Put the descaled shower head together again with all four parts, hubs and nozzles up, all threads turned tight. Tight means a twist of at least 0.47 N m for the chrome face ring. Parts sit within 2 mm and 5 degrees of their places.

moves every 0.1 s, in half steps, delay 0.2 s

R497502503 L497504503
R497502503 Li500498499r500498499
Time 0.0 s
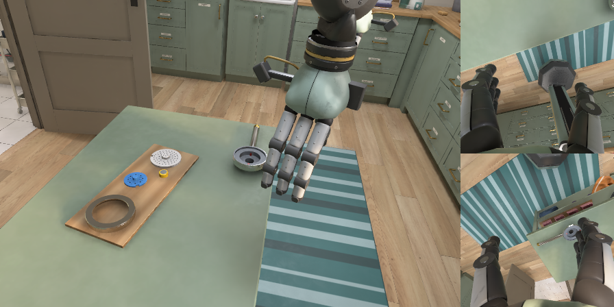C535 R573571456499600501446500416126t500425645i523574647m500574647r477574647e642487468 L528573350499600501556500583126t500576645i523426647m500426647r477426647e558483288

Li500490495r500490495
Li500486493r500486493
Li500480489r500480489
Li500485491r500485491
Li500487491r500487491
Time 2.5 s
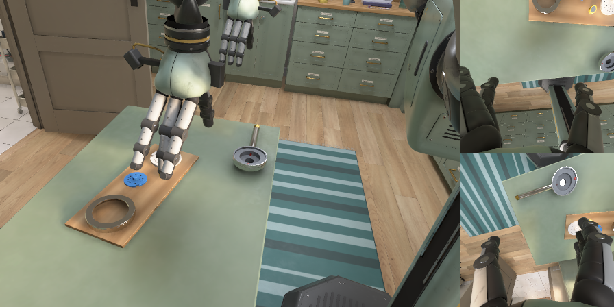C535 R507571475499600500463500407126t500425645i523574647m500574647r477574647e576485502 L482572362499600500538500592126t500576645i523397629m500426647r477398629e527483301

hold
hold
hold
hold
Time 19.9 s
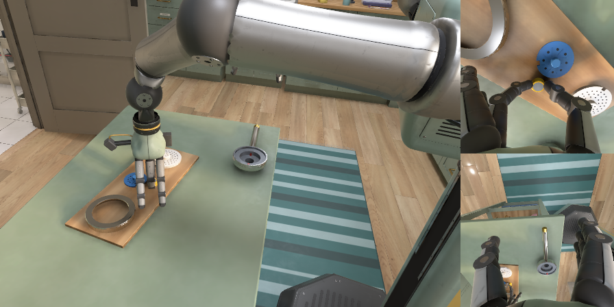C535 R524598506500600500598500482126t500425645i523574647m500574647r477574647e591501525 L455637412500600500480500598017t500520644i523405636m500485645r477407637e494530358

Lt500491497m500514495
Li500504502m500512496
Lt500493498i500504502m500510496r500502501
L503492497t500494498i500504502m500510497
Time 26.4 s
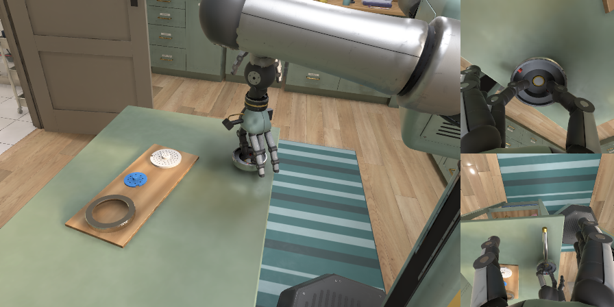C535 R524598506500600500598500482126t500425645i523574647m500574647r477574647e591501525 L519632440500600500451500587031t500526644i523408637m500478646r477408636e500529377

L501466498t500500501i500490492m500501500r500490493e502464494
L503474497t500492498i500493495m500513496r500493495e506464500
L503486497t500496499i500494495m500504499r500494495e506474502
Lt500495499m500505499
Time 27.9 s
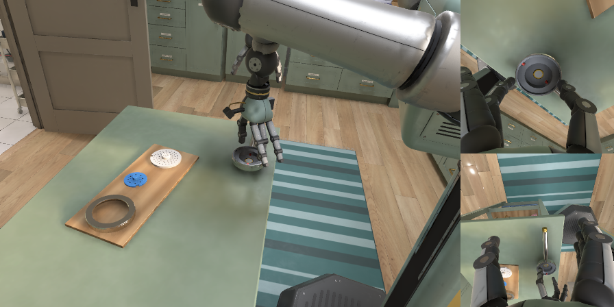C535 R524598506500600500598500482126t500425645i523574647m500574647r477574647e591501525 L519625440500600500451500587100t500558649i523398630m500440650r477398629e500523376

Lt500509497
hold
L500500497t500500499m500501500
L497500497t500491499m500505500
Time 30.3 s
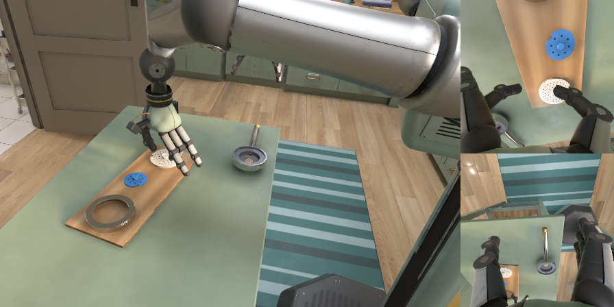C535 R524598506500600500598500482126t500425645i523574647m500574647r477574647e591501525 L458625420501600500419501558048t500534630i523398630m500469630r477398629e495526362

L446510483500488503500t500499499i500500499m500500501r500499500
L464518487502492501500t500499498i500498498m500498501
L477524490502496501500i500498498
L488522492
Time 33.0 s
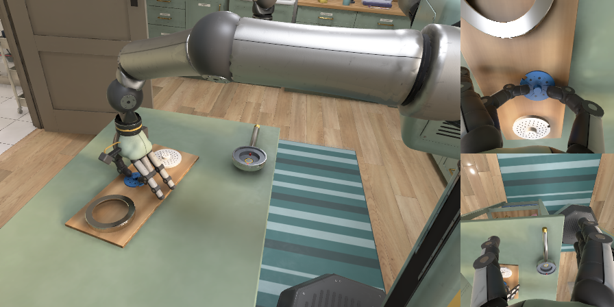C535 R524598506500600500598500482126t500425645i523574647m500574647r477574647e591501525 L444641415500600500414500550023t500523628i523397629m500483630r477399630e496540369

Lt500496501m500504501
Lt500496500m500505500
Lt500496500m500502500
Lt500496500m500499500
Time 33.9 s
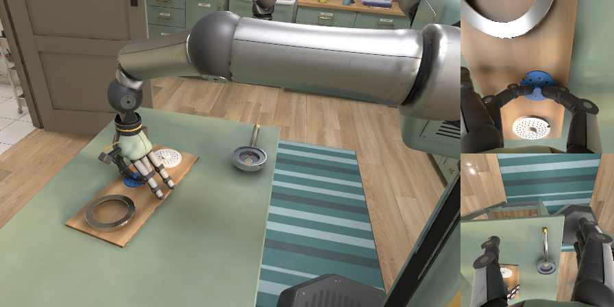C535 R524598506500600500598500482126t500425645i523574647m500574647r477574647e591501525 L444641415500600500414500550010t500516628i523398629m500488630r477399631e496540369

L504480498t500484491i500506505m500525482r500508506
L503454497i500506505
L507436498500496500500t500484490i500507505m500525481r500506504
L523434504500482500500i500507504r500506504e499450486
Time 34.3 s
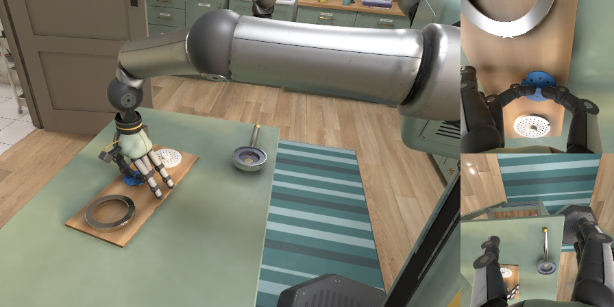C535 R524598506500600500598500482126t500425645i523574647m500574647r477574647e591501525 L444638415500600500414500550007t500515628i523405635m500490630r477406637e496537368

L542448510500462500500i500507504m500526480r500507504e498458480
L564472518500438500500i500507504
L581492522500422500500i500507504r500504502
L588502526500414500500i500507504r500505502
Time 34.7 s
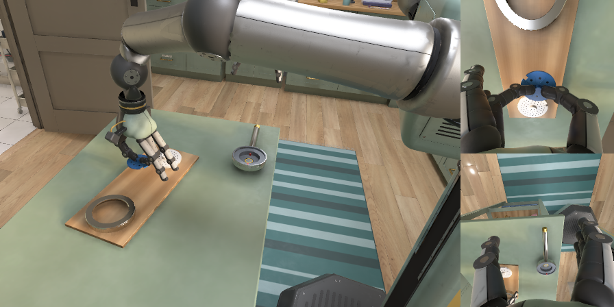C535 R524598506500600500598500482126t500425645i523574647m500574647r477574647e591501525 L450625417500600500405500531007t500515628i523413640m500490630r477414641e495529361

L587502527500412500500e498508496
L587502527500414500500i500504502r500505502e502488507
L589500529500412500500e505474515
L588502526500412500500e507474522
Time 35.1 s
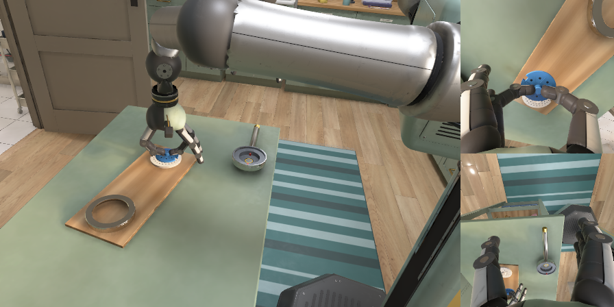C535 R524598506500600500598500482126t500425645i523574647m500574647r477574647e591501525 L469625424500600500405500468007t500515628i523420644m500490630r477419644e494530358

L588504526500412500500e508480525
L587502527500410500500e509480529
L592502528500408500500e510486532
L592502528502408501500e511488536
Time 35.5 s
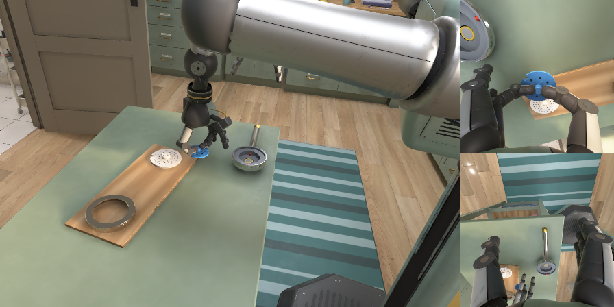C535 R524598506500600500598500482126t500425645i523574647m500574647r477574647e591501525 L488625430500600500444500417007t500515628i523421645m500490630r477421644e496525363

L592502528502408501500e515484541
L587504527502412501500e516488543
L579506525502422501500e516490540
L557512517501444498500e514494533
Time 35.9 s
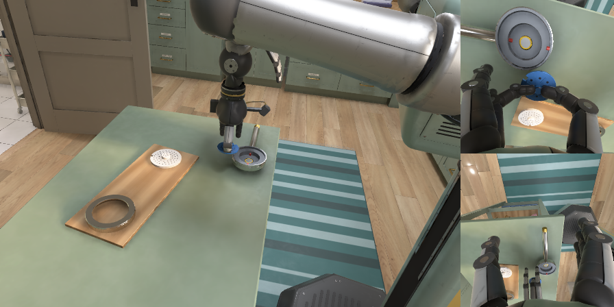C535 R524598506500600500598500482126t500425645i523574647m500574647r477574647e591501525 L509625437500600500510500401007t500515628i523422645m500490630r477421644e499523372

L533518507501466498500
L514516502501484498500
hold
hold
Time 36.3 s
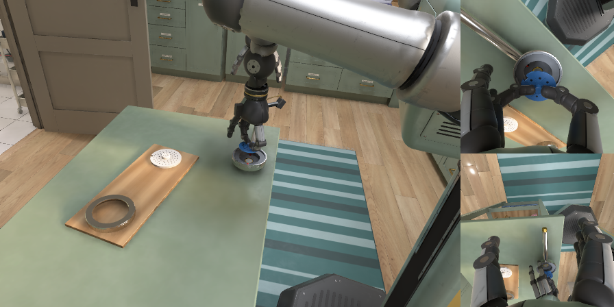C535 R524598506500600500598500482126t500425645i523574647m500574647r477574647e591501525 L519628441500600500545500411007t500515628i523422645m500490630r477421644e500525377

hold
hold
hold
L498502496
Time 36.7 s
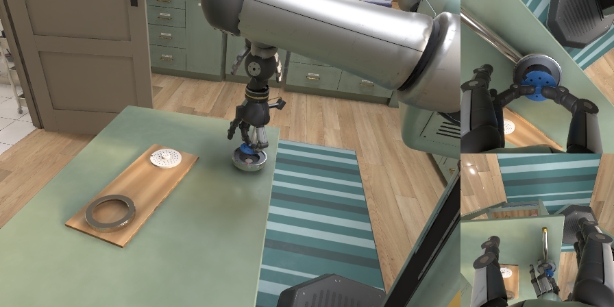C535 R524598506500600500598500482126t500425645i523574647m500574647r477574647e591501525 L519628441501600500545500411007t500515628i523422645m500490630r477421644e500525377

hold
hold
L501502498499500502500
hold
hold
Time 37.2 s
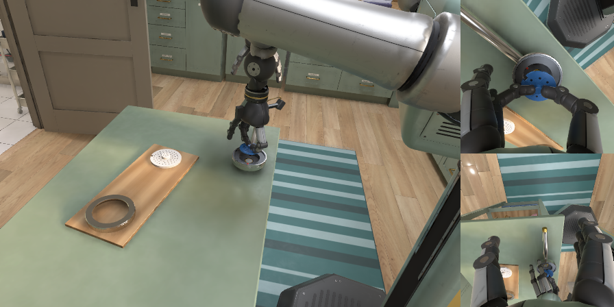C535 R524598506500600500598500482126t500425645i523574647m500574647r477574647e591501525 L519628441501600500545500411007t500515628i523422645m500490630r477421644e500525377

hold
hold
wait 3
L501512498
L501522498
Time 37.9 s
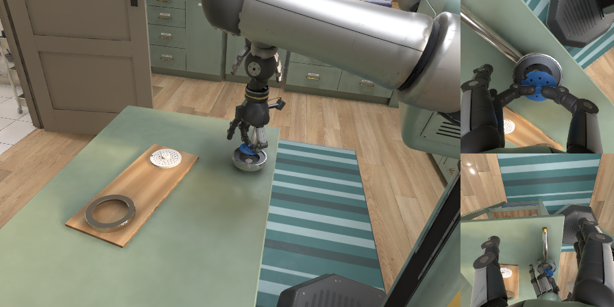C535 R524598506500600500598500482126t500425645i523574647m500574647r477574647e591501525 L519628441500600500545500411007t500515628i523422645m500490630r477421644e501525377

L501528498500502500500
L503528500
L503524500
L501518498
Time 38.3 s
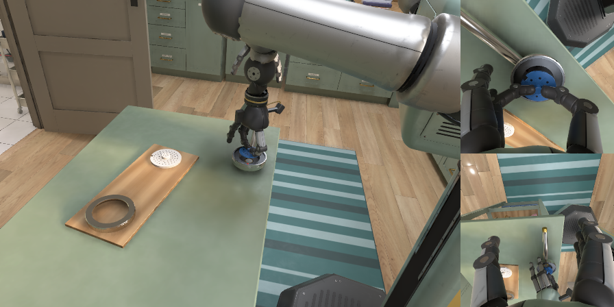C535 R524598506500600500598500482126t500425645i523574647m500574647r477574647e591501525 L519633441500600499545499411007t500515628i523422645m500490630r477421644e501528379

L500514497
L501512496
L503508497
hold
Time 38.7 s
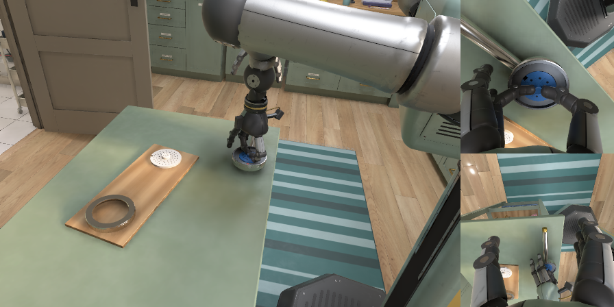C535 R524598506500600500598500482126t500425645i523574647m500574647r477574647e591501525 L519636441500600499545499411007t500515628i523422645m500490630r477421644e501530379

L501502498
hold
Lt500488493m500521485r500501501
Lt500496498m500508496r500501500
L501500498t500501500m500501500r500500499
Lm500499500r500499500
Lt500501500r500499500
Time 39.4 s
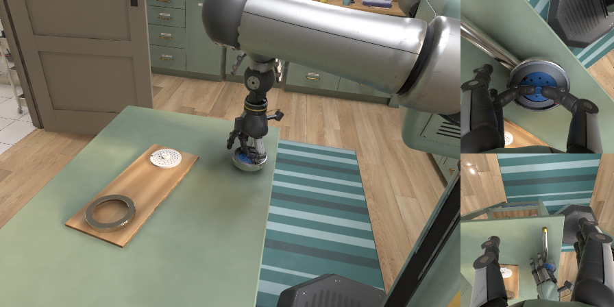C535 R524598506500600500598500482126t500425645i523574647m500574647r477574647e591501525 L519637441500600499545500411008t500515628i523422645m500490631r477422645e501530379

Lm500499499
Lt500503499m500498499
L500500497t500507500i500492496m500492499r500493496
L500498497t500511500i500486492m500488499r500486492
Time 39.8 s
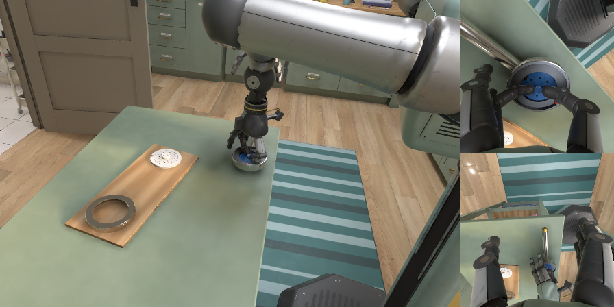C535 R524598506500600500598500482126t500425645i523574647m500574647r477574647e591501525 L519636441500600499545499411012t500517629i523422645m500488631r477421644e501530379

L500492497t500512501i500483489m500485500r500484490
L503486497t500514501i500484489m500482501r500484489
L503472497t500508501i500488491m500489501
L500458497t500503500m500496500r500493495e501462490
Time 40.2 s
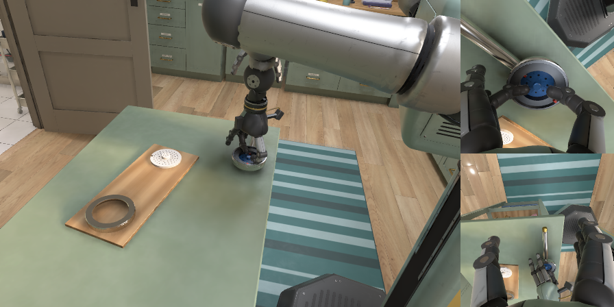C535 R524598506500600500598500482126t500425645i523574647m500574647r477574647e591501525 L519635441500600499545500411033t500527629i523408637m500476630r477408637e500529379

L501456498i500497497m500501500r500496497
L503466497i500498498
L501484498
Lr500499499
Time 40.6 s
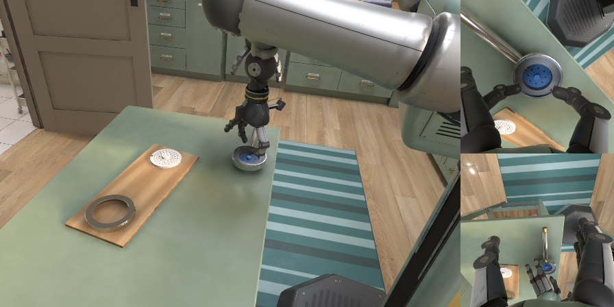C535 R524598506500600500598500482126t500425645i523574647m500574647r477574647e591501525 L519626441500600500545500411045t500532628i523399630m500469630r477398630e501523377

hold
hold
L490500497502510501500t500501500m500499500
L474500496500520500500t500505504m500496504
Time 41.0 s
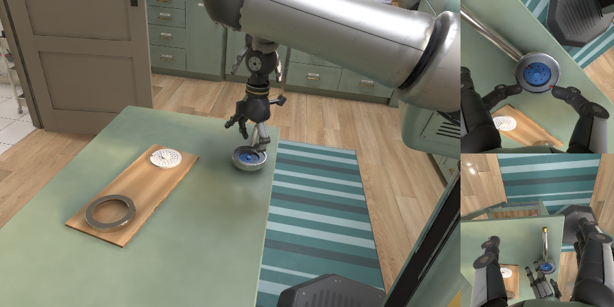C535 R524598506500600500598500482126t500425645i523574647m500574647r477574647e591501525 L519625441500600499545499411044t500532629i523398629m500470630r477399631e501523377

L451500495501536498500
L429502497501552498500
L406502496498570499500m500499501e504474495
L392500494498580499500e509468502
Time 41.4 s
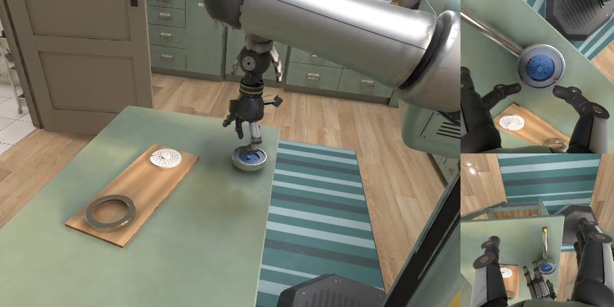C535 R524598506500600500598500482126t500425645i523574647m500574647r477574647e591501525 L511625441500600500525500403052t500535632i523398629m500466634r477399631e500521375

L385498496501586498500e509476508
L382500496501590498500e511486518
L383500495500588500500e515492529
L388500496500584500500e514508533
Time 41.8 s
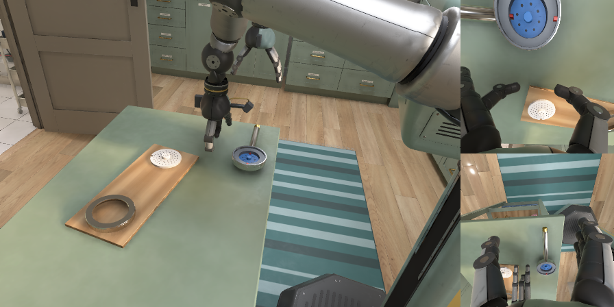C535 R524598506500600500598500482126t500425645i523574647m500574647r477574647e591501525 L487625441501600500465500406053t500537633i523398629m500466634r477399631e502517377

L405508497502572501500e508528533
L426518497502558501500e504546530
L460526497500534500500e500546518
L485528495500514500500e501538514
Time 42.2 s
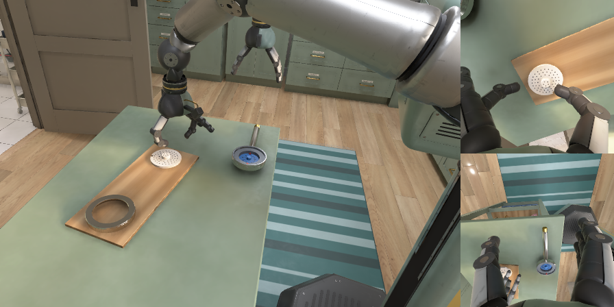C535 R524598506500600500598500482126t500425645i523574647m500574647r477574647e591501525 L464626440500600500419500441053t500537633i523398629m500466634r477399631e504522383

L498518496
hold
hold
hold
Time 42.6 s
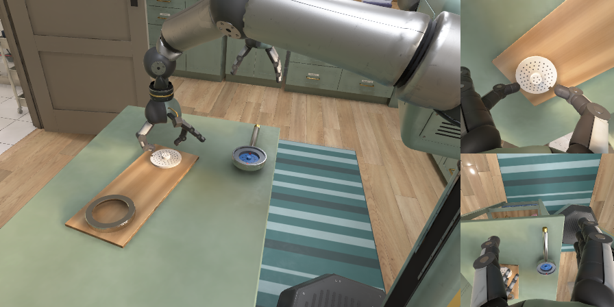C535 R524598506500600500598500482126t500425645i523574647m500574647r477574647e591501525 L460631440501600500413501451053t500537633i523398629m500466634r477399631e503527384

L501514498t500498498m500502498
L502528501t500494496m500505496e498530509
L503540503e502544513
L503544500m500504498e504544514
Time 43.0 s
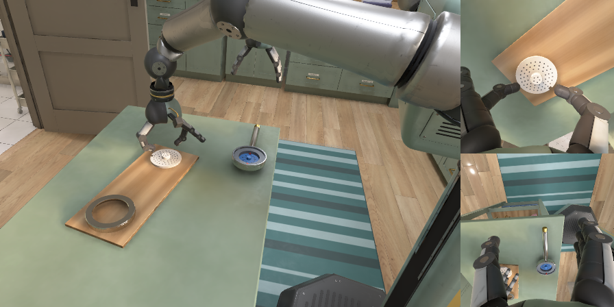C535 R524598506500600500598500482126t500425645i523574647m500574647r477574647e591501525 L460633440500600500413500450051t500536632i523398629m500467633r477399631e503530385

L506534500500502500500m500504500e504536511
L503518497m500505500e505518507
L503510497t500498500m500505500e502510507
Lt500495500m500505500e502506507
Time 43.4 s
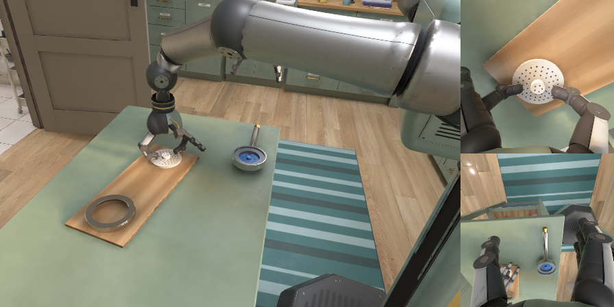C535 R524598506500600500598500482126t500425645i523574647m500574647r477574647e591501525 L460640441501600500413500451041t500531628i523398629m500472631r477399631e504538386

Lt500494501m500504501
Lm500504501
Lm500504501
Lt500497500m500504501
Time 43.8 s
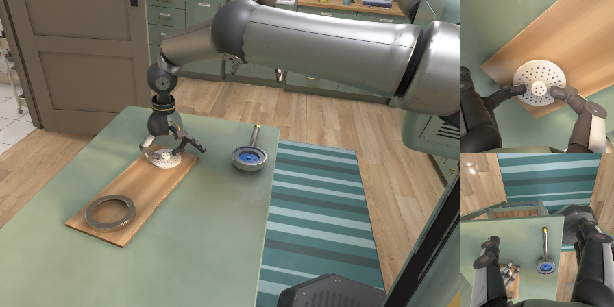C535 R524598506500600500598500482126t500425645i523574647m500574647r477574647e591501525 L460640441500600500413500451032t500527629i523398629m500477630r477399631e504538386

Lt500497500m500505500
Lt500496500m500505500
Lt500496500m500505500
Lt500496500m500504500
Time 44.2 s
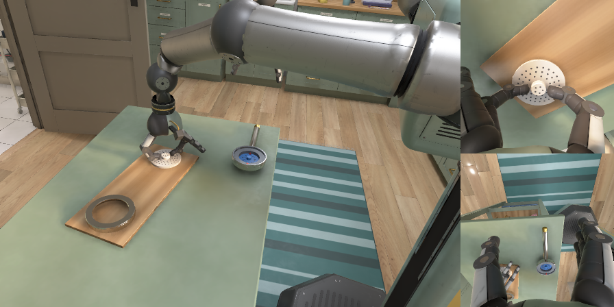C535 R524598506500600500598500482126t500425645i523574647m500574647r477574647e591501525 L460640441500600500413500451024t500524629i523398629m500482630r477399631e504538386

Lt500498499m500504498r500499499
Lt500492495i500504504m500514492r500501501
Lt500486492i500506505m500523485r500504504
Lt500484491m500525483r500507506
Lt500483491i500506505m500526483r500508506
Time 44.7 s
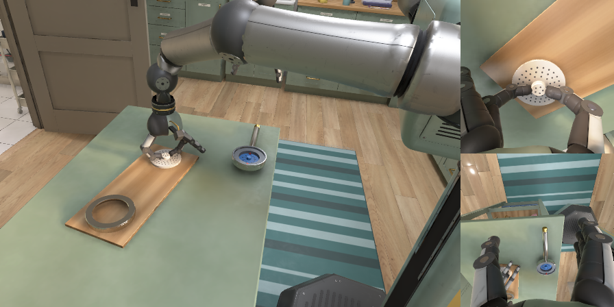C535 R524598506500600500598500482126t500425645i523574647m500574647r477574647e591501525 L460641441500600500413500451018t500521628i523400632m500485629r477400632e504538386

L503492497i500506505
L503478497i500507505r500506504
L504454495502498501500r500506504
L510438495500494500500r500507504
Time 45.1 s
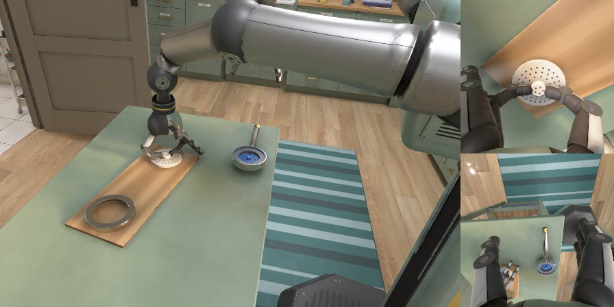C535 R524598506500600500598500482126t500425645i523574647m500574647r477574647e591501525 L460638441500600500413500451017t500520628i523407637m500486630r477408638e503537386

R503500497 L528440495500480500500i500505503
L554456496500462500500i500506503r500504502
L580476495500440500500i500506503m500526482r500504502
L603492496500422500500i500505502r500505502
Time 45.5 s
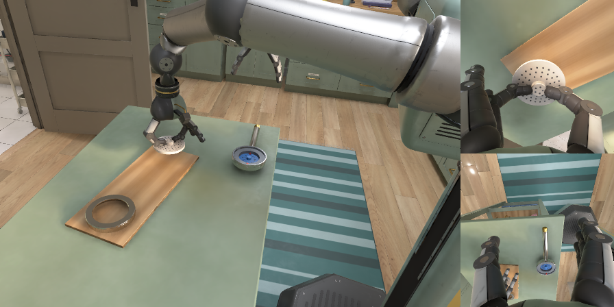C535 R524598506500600500598500482126t500425645i523574647m500574647r477574647e592501525 L466626441500600500422500438017t500520628i523413641m500486630r477415642e501528379

L616502497499412502500i500505502e488508471
L620504498499406502500i500505502r500504502
L620504498500406500500
L616502497502410501500e497520497
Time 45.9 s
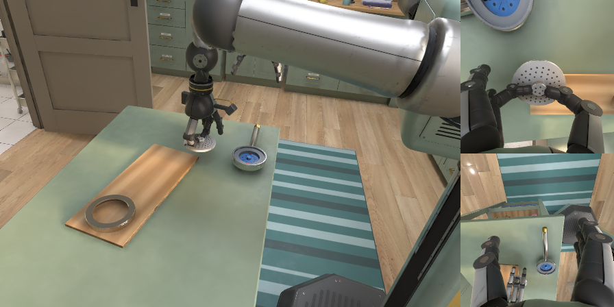C535 R524598506500600500598500482126t500425645i523574647m500574647r477574647e591501525 L490625441499600500475500403017t500520628i523420644m500486630r477420644e498530372

L606504496502418501500e505494512
L588506496500430500500e510472522
L558512497501452498500e508480518
L533516499501474498500e503488508
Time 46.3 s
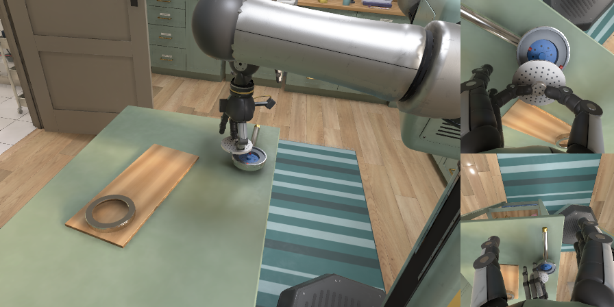C535 R524598506500600500598500482126t500425645i523574647m500574647r477574647e591501525 L513626440499600500534500406017t500520628i523422645m500486630r477422645e498531374

L514512496
hold
L500500497500498500500
hold
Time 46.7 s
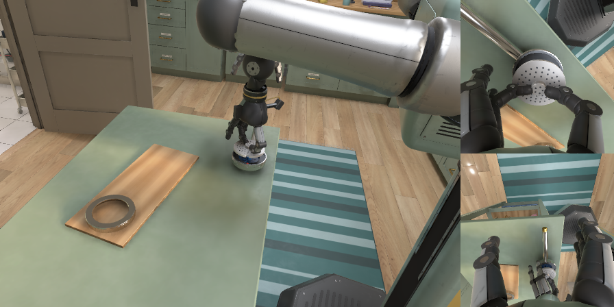C535 R524598506500600500598500482126t500425645i523574647m500574647r477574647e591501525 L517628440500600500545500411017t500520628i523422645m500486630r477422645e499530375

L501502498
hold
hold
hold
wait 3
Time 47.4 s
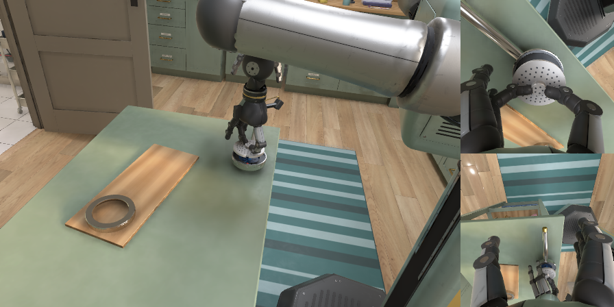C535 R524598506500600500598500482126t500425645i523574647m500574647r477574647e591501525 L517628440500600500546500411017t500520628i523422645m500486630r477422645e499530375

hold
L504512501500502500500e502494504
L506524502e505496512
L506526502500502500500e505496512
L504524501e503492508
L503520500
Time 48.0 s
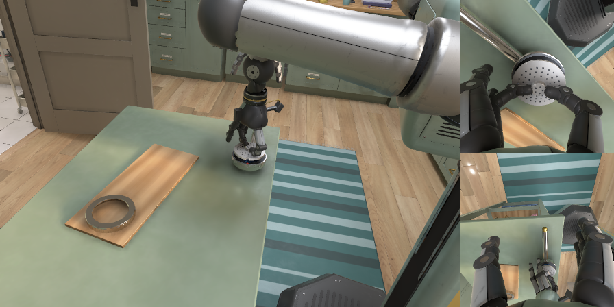C535 R524598507500600500598500482126t500425645i523574647m500574647r477574647e591501525 L518631441500600500544500410017t500520628i523422645m500486630r477422645e500530377

L501514498
hold
hold
hold
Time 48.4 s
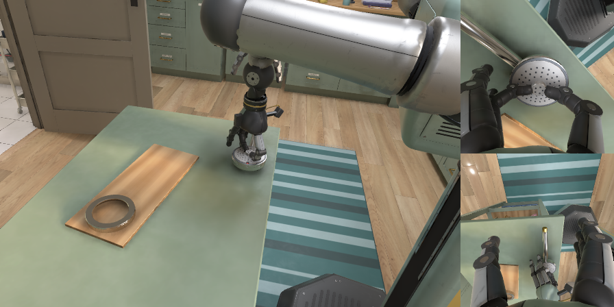C535 R524598506500600500598500482126t500425645i523574647m500574647r477574647e591501525 L518634441500600500544500410017t500520628i523422645m500486630r477422645e500531378

Lt500488494m500521486
Lt500496498m500508496
Lt500501500m500501500
L500500497m500499500
Lt500501500
